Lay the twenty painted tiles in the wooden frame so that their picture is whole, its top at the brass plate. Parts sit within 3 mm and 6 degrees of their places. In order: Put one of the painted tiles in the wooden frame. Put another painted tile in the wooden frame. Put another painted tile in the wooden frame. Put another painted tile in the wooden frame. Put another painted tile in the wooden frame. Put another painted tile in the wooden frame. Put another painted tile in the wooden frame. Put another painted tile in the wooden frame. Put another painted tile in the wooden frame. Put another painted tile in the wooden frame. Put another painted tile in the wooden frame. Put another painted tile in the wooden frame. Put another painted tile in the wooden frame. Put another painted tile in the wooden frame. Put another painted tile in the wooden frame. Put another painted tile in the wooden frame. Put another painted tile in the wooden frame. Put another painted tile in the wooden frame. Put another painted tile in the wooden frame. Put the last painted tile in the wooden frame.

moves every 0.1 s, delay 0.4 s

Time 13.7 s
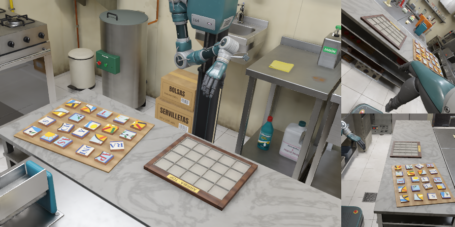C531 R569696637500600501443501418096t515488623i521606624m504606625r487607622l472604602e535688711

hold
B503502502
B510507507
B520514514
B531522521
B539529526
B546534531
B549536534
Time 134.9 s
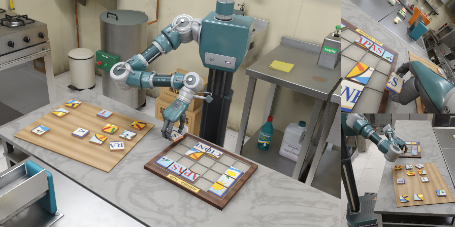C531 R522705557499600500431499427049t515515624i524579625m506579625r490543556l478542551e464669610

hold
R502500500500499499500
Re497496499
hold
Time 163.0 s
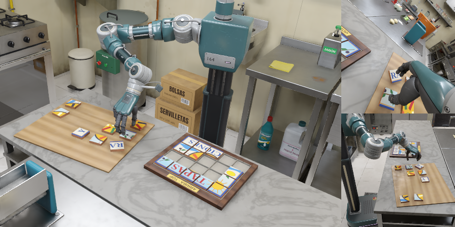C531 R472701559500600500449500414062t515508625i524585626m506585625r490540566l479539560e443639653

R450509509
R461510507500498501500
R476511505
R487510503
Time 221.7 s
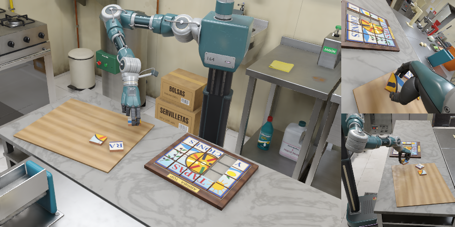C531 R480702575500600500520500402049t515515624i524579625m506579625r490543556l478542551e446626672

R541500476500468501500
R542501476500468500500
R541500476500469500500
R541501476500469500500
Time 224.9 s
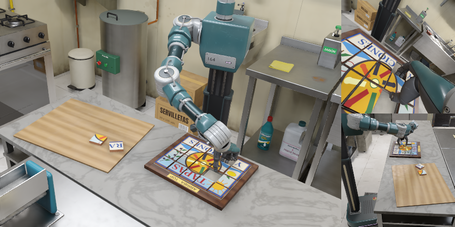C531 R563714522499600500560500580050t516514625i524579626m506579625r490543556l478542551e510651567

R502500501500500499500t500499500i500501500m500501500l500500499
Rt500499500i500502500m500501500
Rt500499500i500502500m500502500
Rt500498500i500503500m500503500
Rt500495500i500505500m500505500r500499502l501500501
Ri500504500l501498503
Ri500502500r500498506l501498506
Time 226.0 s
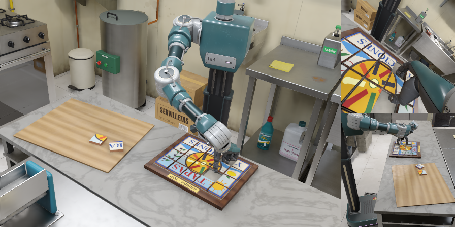C531 R564714522501600500560500580061t516509625i524585626m507585625r490542557l478541552e510652567

R500500502r500500502
Rr500500502
Rr500500502l500500501
Rr500500502
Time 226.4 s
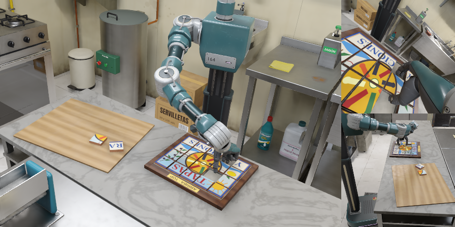C531 R563714522501600500560500580063t515508625i524585626m507585625r490541562l479538557e510652567

R501496501
R501490501501500501500l500501501
R496485502501501501500
R490483504500503500500
R478484507500506500500
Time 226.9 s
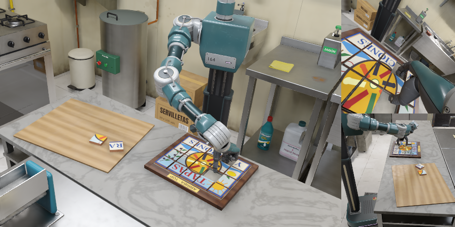C531 R563714522500600500560500580062t515508625i524585626m507585625r490541565l479538559e510652567

R465486509500508500500e460495511
R454488512500510500500e451494517
R447491514500511500500
R443493515500512500500
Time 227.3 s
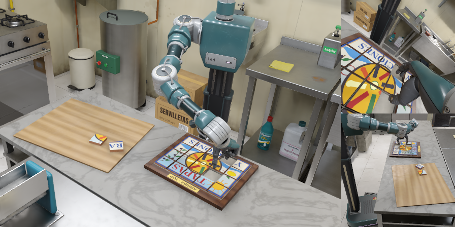C531 R561708523500600500561500579062t515508625i524585626m507585625r490541566l478539560e506650567

R442495516500512500500
R442497515501512500500e457495534
R442498515501512500500
R442499515500512500500
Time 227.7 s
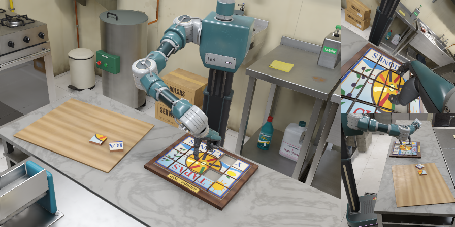C531 R543703527500600500572500570062t515508625i524585626m507585625r490541566l478539560e486648575

R442500515500512500500
R442501515500512501500
R442503515501513501500e478494531
R443504515501513500500e481493530
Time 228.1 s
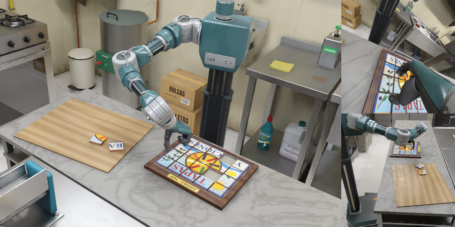C531 R517702534500600500583500555062t515508625i524585626m507585625r490541566l478539560e467647590

R443506514500512500500
R448508514500511501500
R457510512500509501500
R470510508500507501500
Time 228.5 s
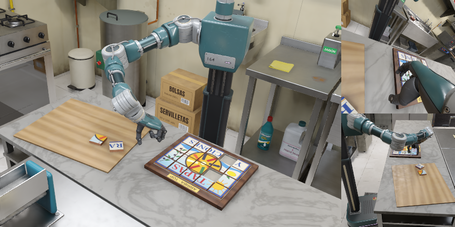C531 R491702541500600500592500539062t515508625i524585626m507585625r490541566l478539560e455646605

R482510505500505501500
R492508503
R498503502500501500500
hold
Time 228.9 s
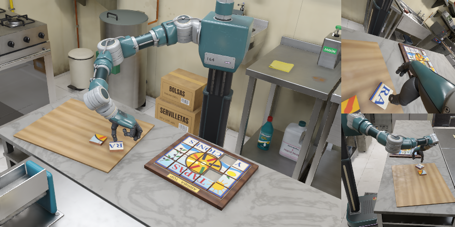C531 R469706547500600500597500523062t515508625i524585626m507585625r490541566l478539560e450645616

hold
hold
hold
hold
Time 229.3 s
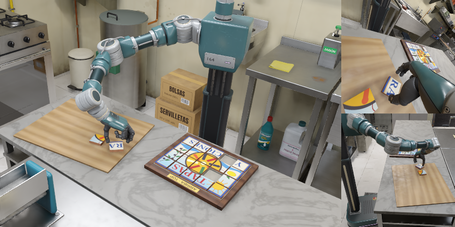C531 R463709548500600501598500519062t515508625i524585626m507585625r490541566l478539560e449646618

R502499500
hold
R502499500
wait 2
R499503500
R496506499
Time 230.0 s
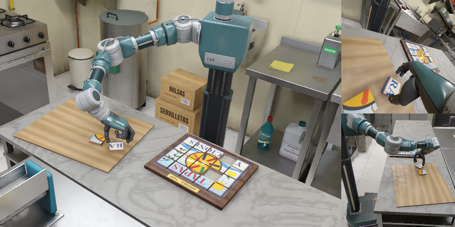C531 R463709548500600501598500518062t515508625i524585626m507585625r490541566l478539560e449646617

R497508499
R500509500
R502508501
R502507501
hold
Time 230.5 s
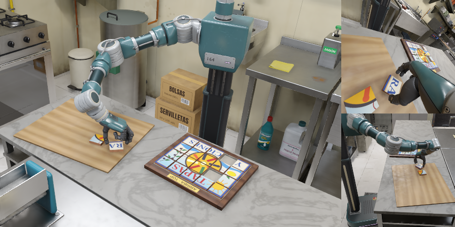C531 R462711548500600501598500518062t515508625i524585626m507585625r490541566l478539560e450647617

hold
R501499501
hold
Rt500502500i500498500m500497500
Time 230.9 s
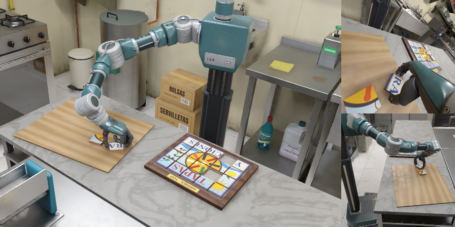C531 R462715547500600501598500518062t515508625i524585626m507585625r490541566l478539560e451648616

R501500501499501500500t500508500i500492500m500492500
Rt500501500i499500500m500499500
R502500501t500506500i499498500m500498500r500500499l500500499
Rt500509499i499497499m500497499r500500497l501500497
Rt501515498i500492499m500492499
Rr500500497l501501497
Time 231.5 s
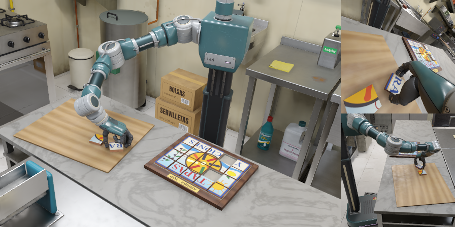C531 R462715547500600500598500518056t515511625i524583626m507582625r490541566l478539560e451648616

Rt501514498i500492500m499491499r500500497l501500498
Rl500500498
R501497501r500500497l500500498
R501492501l500500498e499495500
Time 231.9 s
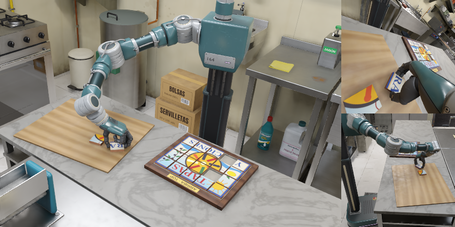C531 R462715547500600500598500518050t515516624i523580625m507580625r490541563l479539557e450649617

R502486500m500492498r500501497l500501498e498492501
R509482499499503501500e496492503
R519481499500505501500r499501498l500501498
R532482498500508500500
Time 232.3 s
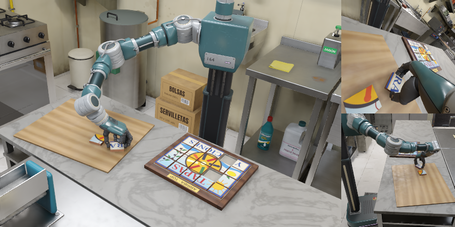C531 R462714548500600500598500518049t515515624i524580626m506579625r490541560l479540554e450648617

R545485496500510500500
R556488495500511500500r500501499l500501499
R563490493499512499500e501500497
R566492493499513499500e503500492
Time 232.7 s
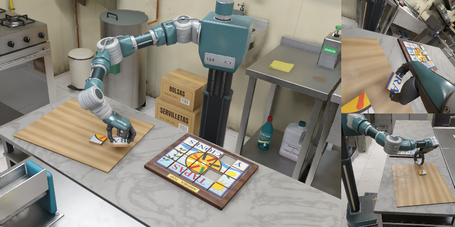C531 R467707547499600499599501512049t515515624i524580626m506579625r490541557l478541552e449645619

R567494493500514500500e505502488
R567497493500514500500e508505483
R567498493499514499500e510505480
R567499494499514499500e513505476
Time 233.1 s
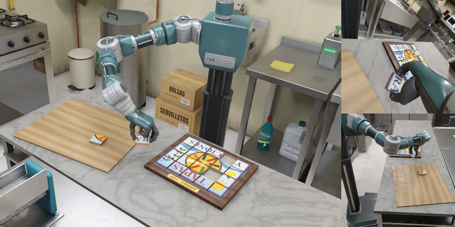C531 R491703544500600499600500496049t515515624i524580626m506579625r490542556l478542551e448645619

R567500494500514499500e517506471
R567502493500513500500e521506467
R566503493499513500500e526506464
R566504493499514500500
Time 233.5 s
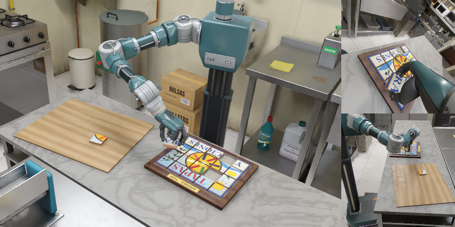C531 R520701540499600499597500475049t515515624i524580626m506579625r490542556l478542551e452646612

R564506494499514499500
R556509495500512499500
R544511496500510500500
R529511497500507500500
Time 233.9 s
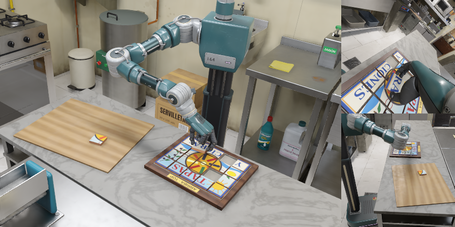C531 R544702537499600500591501459049t515515624i524580626m506579625r490542556l478542551e461648598

R516510499499504500500
R507506500499502500500
hold
hold
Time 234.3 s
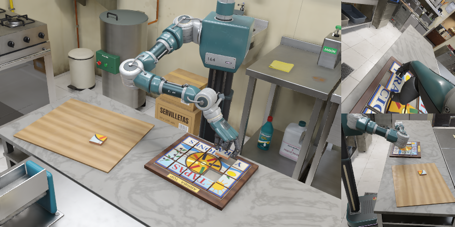C531 R570707534500600500582500443049t515515624i524580626m506579625r490542556l478542551e475655585

hold
R502504501
R502507501501499500500
R501508501
R501506500
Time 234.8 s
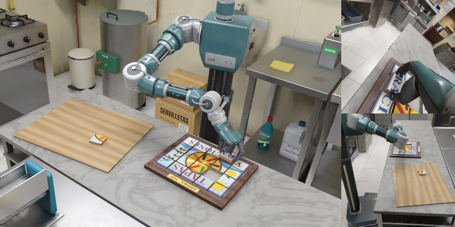C531 R572709534500600499581500441049t515515624i524580626m506579625r490542556l478542551e479657584

hold
hold
hold
hold
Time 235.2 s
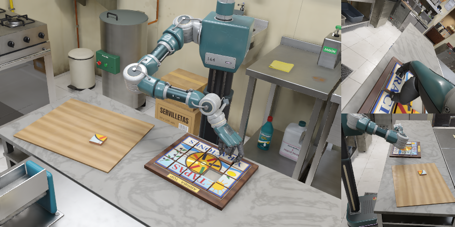C531 R572712534500600500581500441049t515515624i524580626m506579625r490542556l478542551e479658584

hold
R501501501
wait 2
Rt500507499i500496499m500496499
Rt500499500i500499500m500499500
Ri500501500m500501500
Rt500499500i500502500m500502500
Rt500499500i500503500m500503500
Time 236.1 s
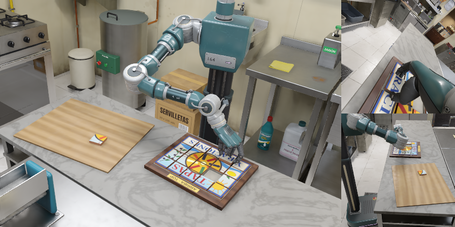C531 R572712534500600500581500441049t515515624i524579626m506579625r490542556l478542551e479659584

R502501501t500498500i500504500m500503500
Rt500495500i500506500m500506500r500500503l501498502
Rt500494500i500506500m500507500r500499504l500499503
Rt500495500i500505500m500506500r500497504l501498506
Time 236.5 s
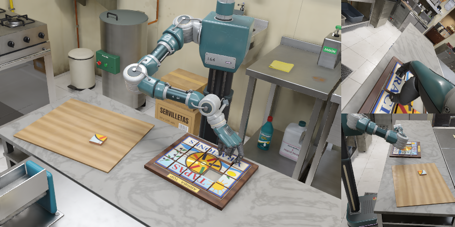C531 R572712534500600500581500441053t515513624i524580625m507580625r490542556l478542551e479659584

Rt500498500r500499505l500499504
R501500501t500501500
R501494501r500501503l500500502
R500488501500501500500m500501501r500500502
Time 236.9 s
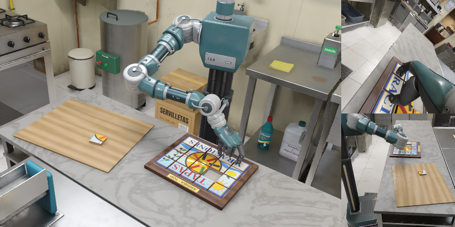C531 R572712534500600500581500441063t515508624i523586625m506586625r490541559l478541553e479659584

R493484502499503500500i500498500m500498500r500500502
R483485504499506500500m500497500l501500501
R470487506500510500500i500498500r500500501
R459489508500513500500e469490524
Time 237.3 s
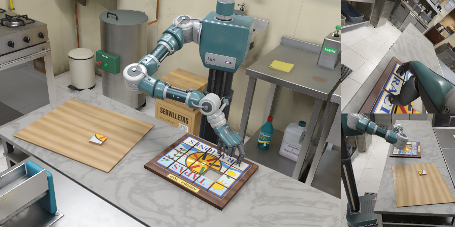C531 R572711534500600500581500441066t515508624i523588625m506588625r490541564l478540558e479659584

R449492509500515500500i500499500l500500501
R443494510500516500500
R440495511501517500500
R440496511501517500500
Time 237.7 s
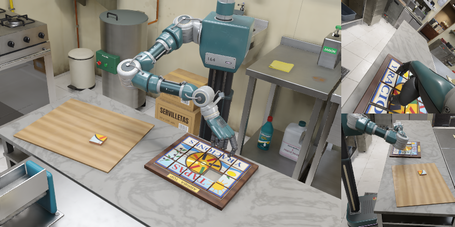C531 R562705536500600499574499432063t515508624i523586625m506586625r490541565l479539559e473656588

R441497511500517501500
R441498511500517501500e476485547
R440499511500517500500e480482547
R440500510500517500500
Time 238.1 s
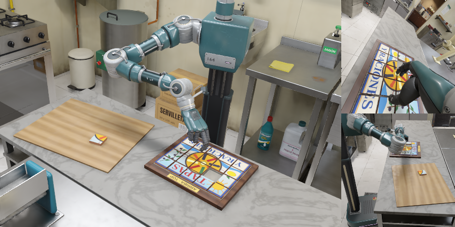C531 R537702540501600499555499417063t515508624i523585625m506586625r490541566l479539560e457652605

R440501511501517500500
R440501511501517501500
R440502511500517501500
R440503511500518500500
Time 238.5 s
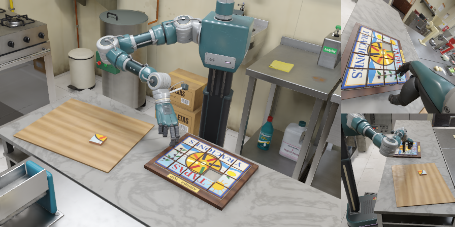C531 R514701545500600499535499406063t515508624i523585625m506586625r490541566l479539560e447647626

R441503511500518500500
R441504510500517500500
R441506510500517501500
R442508511500517501500
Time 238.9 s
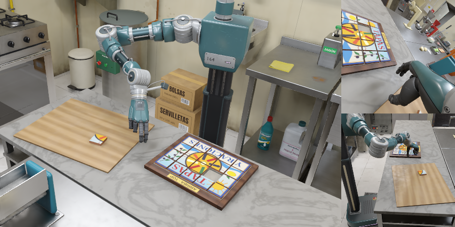C531 R484702550500600500507500400063t515508624i523585625m506586625r490541566l479539560e443641644

R450509509500514501500
R461510507500511500500
R476510505500508500500
R487509503500506501500
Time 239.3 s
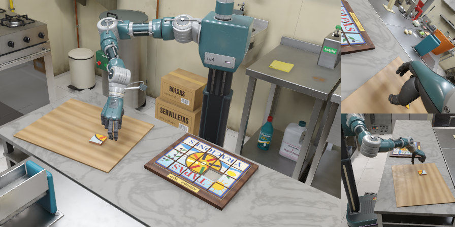C531 R458705555500600500481500402063t515508624i523585625m506586625r490541566l479539560e443636655

R496506502500503501500
hold
hold
hold
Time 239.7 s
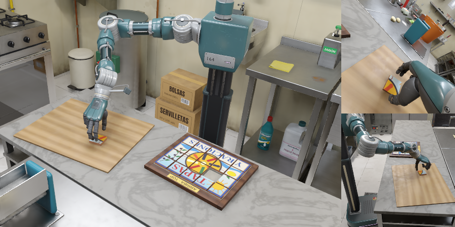C531 R443709558501600500466500406063t515508624i523585625m506586625r490541566l479539560e443635659

R501499500
R501500500
R502505500
R502510500
R502510500
R502508500
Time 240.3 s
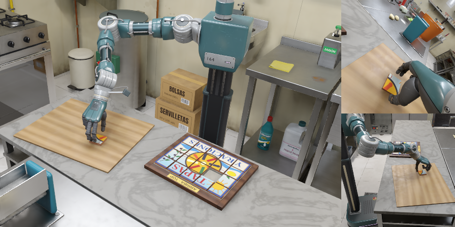C531 R442710558500600500465500406063t515508624i523585625m506586625r490541566l479539560e443635659

R502504500
hold
hold
hold
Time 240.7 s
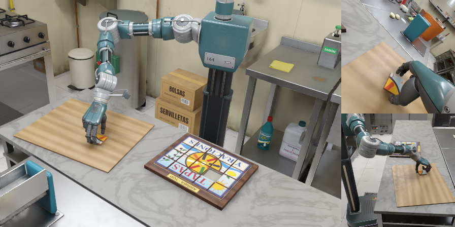C531 R442713558500600500465500406063t515508624i523585625m506586625r490541566l479539560e443636658

hold
hold
R501498500
hold
R501499501
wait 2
R502500500t500505500i500495500m500494500e499496498
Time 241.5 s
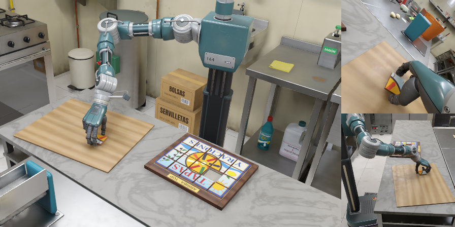C531 R442715557500600500465500406063t515508624i523585625m506586625r490541566l479539560e443637657

R502501500t500511500i500489500m500489500e499496497
R501501500t500504500i500499500m500499500e500500499
Rt500507499i500498499m500498499r500500498l500500498
Rt501513499i500496500m500496499r500500497
Rt501513499i500493500m500494499l501500497
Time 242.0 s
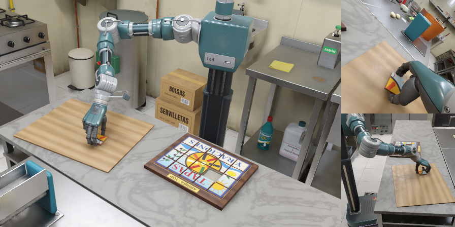C531 R442715557500600500465500406057t515511624i523582625m506582625r490541566l479539560e443636657

Rt501514498i499491499m500492498r500500497
R502499501i499491499m500491499r500500497l501501498
R501497501t501514498l500500498
R501492501t501515498m499493499r500500497l500500498
